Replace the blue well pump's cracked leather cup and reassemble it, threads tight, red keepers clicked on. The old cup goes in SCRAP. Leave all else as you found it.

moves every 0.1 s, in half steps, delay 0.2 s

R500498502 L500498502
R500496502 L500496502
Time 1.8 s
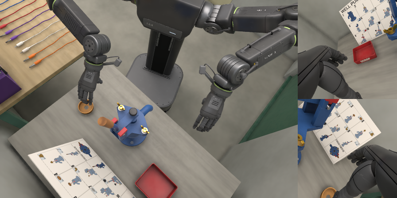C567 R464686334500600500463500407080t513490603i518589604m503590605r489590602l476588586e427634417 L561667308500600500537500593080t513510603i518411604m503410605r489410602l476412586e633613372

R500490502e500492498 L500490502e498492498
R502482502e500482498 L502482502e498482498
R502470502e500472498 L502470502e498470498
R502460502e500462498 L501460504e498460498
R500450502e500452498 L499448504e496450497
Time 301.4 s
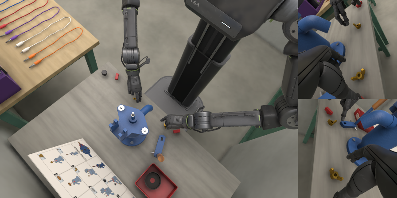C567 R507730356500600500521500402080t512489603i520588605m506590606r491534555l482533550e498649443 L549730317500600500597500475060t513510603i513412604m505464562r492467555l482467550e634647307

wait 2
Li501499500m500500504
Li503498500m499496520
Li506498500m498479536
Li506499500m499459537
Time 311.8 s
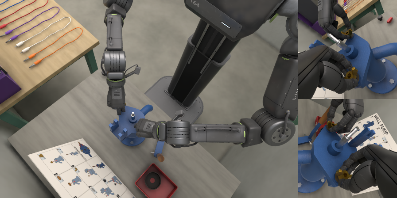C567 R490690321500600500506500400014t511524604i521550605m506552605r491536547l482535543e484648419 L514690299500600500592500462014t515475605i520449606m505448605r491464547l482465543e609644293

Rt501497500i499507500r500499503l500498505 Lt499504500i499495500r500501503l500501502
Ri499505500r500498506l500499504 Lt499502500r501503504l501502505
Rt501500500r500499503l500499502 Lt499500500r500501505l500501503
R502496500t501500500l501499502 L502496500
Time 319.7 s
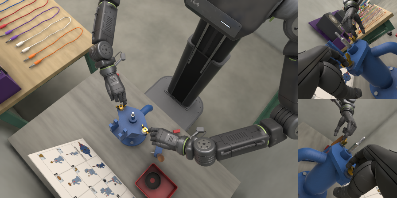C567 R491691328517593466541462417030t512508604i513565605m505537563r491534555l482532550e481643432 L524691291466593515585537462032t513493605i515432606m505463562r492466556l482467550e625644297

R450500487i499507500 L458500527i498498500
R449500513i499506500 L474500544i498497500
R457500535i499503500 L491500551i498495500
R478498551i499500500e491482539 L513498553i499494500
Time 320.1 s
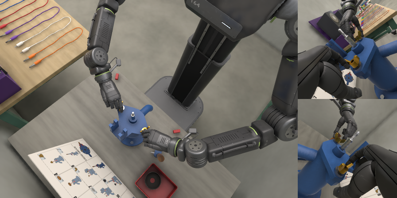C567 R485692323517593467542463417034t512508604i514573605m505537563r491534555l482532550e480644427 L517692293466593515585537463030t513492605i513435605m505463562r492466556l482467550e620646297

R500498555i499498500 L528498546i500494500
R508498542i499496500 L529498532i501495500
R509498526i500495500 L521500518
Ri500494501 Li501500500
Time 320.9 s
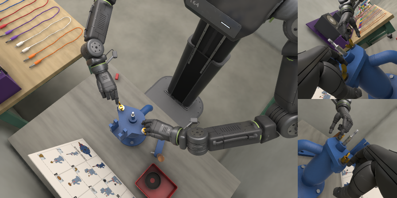C567 R483692332517593466541462417033t513508604i512570606m505537563r491534555l482532550e479641435 L520692301466593515585537463035t513492605i512425605m505463562r492466556l482467550e625646299

R531500508 L528498493i500505500
R546500502 L540498483i500505500
R555500490i501501500 L540498469i500506500
R546498470i501502500 L526500456
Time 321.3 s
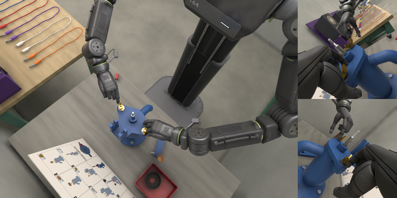C567 R486692333517593466541462417031t512508604i512568606m505537563r491534555l482532550e480641436 L523692300466593515585537463034t513492605i513427605m505463562r492466556l482467550e627645299

R529498452i502503500 L507500448i499505500
R504498448 L486500453
R480500452i501506499 L468500464
R461500468i500507499 L457500482
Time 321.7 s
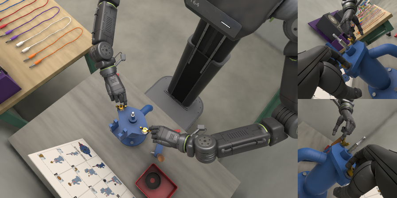C567 R491692327517593466541462417030t512508604i514566606m505537563r491534555l482532550e481643431 L525692293466593515585537463032t513492605i514432605m505463562r492466556l482467550e627644298

R449498491 L451500501i499499500
R450498515i499505500 L457500523i499497500
R459498537 L468500541i499496500
R482500552i498499500 L489498551i499495500
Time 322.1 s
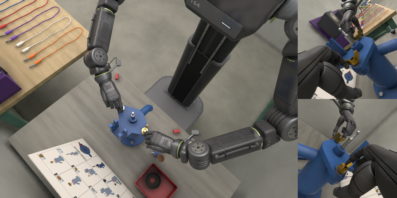C567 R485692324517593467542463417034t512508604i515574605m505537563r491534555l482532550e480643427 L518692291466593515585538463030t513492605i513435605m505463562r492466556l482467550e621645297

R506500556 L508498554500500500500i500494500
R530500546i498494501 L528498546i500495500
R547498531i499493501 L543500532i501497500
R554498506i501492501 L551500511
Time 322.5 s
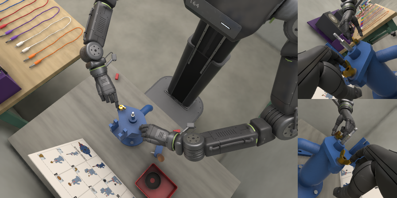C567 R483692331517593466541463417036t513508604i511576604m505537563r491534555l482532550e480641434 L518692299466593515585537463033t513492605i511428605m505463562r492466556l482467550e622646299

R552500481 L549500489i502501501
R538500460i502497500 L540500469
R518500448 L523500453i502504501
R491500448i501502500 L503500450i501505500
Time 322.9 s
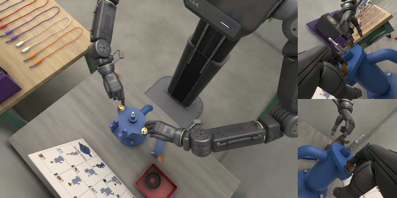C567 R491692330517593466541462417031t513508604i512566605m505537563r491534555l482532550e481642434 L525692299466593515585537463036t513492605i512424605m505463562r492466556l482467550e629644299

R469500458i501505500 L482500452i500506500
R453498479i500507500 L465500467i499506500
R447498502i499507500 L454500483
R454500528 L450498507
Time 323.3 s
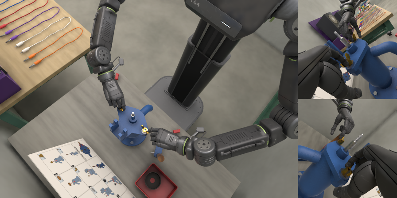C567 R488692323517593467542462417032t512508604i514568605m505537563r491534555l482532550e481644427 L524692291466593515585538463033t513493605i515431606m505463562r492466556l482467550e625644297

R471500548i498501500 L456498529i498499500e468506498
R496500554 L474498542i498497500
R522500549i499496500e500486545 L495498550
R538498536i500493501 L514498547i499495499
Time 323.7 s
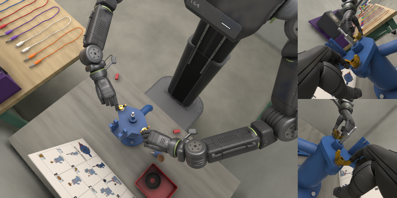C567 R482692328517593467541463417036t512508604i512577605m505537563r491534555l482532550e480642431 L517692293466593515585538463031t513492605i512434606m505463562r492466556l482467550e620645297

R547498521i502491501 L527498540i500494499
R547498509i503488501 L533498529
R537500497i503487501 L537498519i501497500
R529502485i503489501 L534500504i502500501
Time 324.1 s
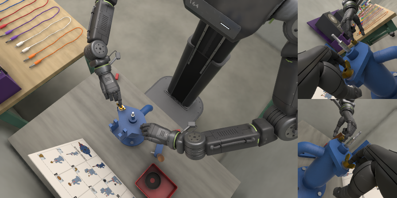C567 R487692332516593466541462417035t513508604i511575605m505537563r491534555l482532550e480641436 L519692299466593515585538463034t513492605i511427605m505463562r492466556l482467550e624645298

R519504475 L530500489
R513500474i500501500 L523500486i503505501
Ri499505499 Li502507501
L511500494i501510500
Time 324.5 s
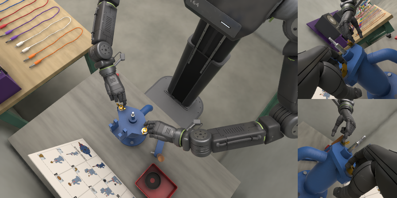C567 R491692329517593466541462417030t512508604i513565606m505537563r491534555l482532550e481643433 L524692299466593515585537463037t513492605i513422605m505463562r492466556l482467550e628644298

Ri500503500 Li500511500
Li500512500
Li500511500
Li500512500
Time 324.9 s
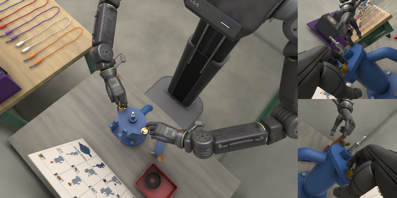C567 R491692328517593466541462417033t512508604i513571605m505537563r491534555l482532550e481643432 L524692299466593515585537463036t513493605i514425605m505463562r492466556l482467550e628644298

Li499512500
R504498499 Li499512500
Li499512500
hold
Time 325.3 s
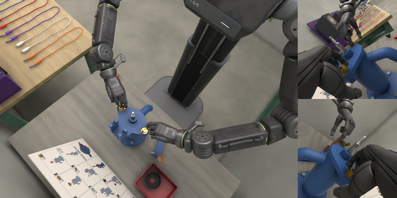C567 R491692328517593466541462417033t512508604i513571605m505537563r491534555l482532550e481643432 L524692299466593515585537463034t513492605i513427605m505463562r492466556l482467550e628644298

Li500512500
hold
hold
hold
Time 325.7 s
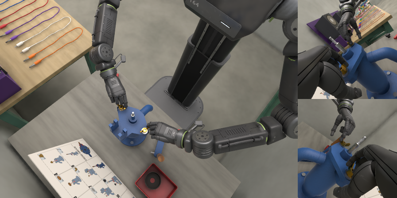C567 R491692328517593466541462417033t512508604i513571606m505537563r491534555l482532550e481643432 L524692299466593515585537463033t513492605i513429605m505463562r492466556l482467550e628644298

R502498490 L508500489
R497498481 L512500480i499510499
R492498476 L511500472
R488500477 L508500469
